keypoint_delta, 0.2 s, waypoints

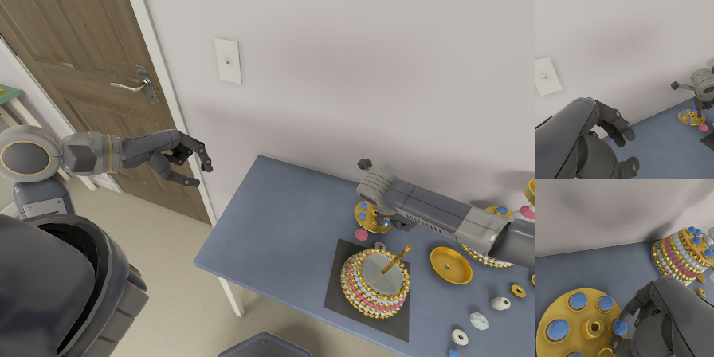R 345 606 347, 0 100 0, 99 0 16, 9, tips 15 30 124, 15 66 125, 6 43 74, -10 40 66, -22 39 60. L -133 345 305, 57 82 -4, -49 30 -82, 19, tips 15 -30 124, 24 -64 125, 6 -64 125, -10 -40 66, -21 -40 59. Base. Camera 627, 0 76 65, 100 0 0

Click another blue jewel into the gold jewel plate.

R500500500504500501495499499t500504500i500502500m500500500r500500500l500500500 L500500500498501496502498503i500500500r500500500l499500499 B500500500
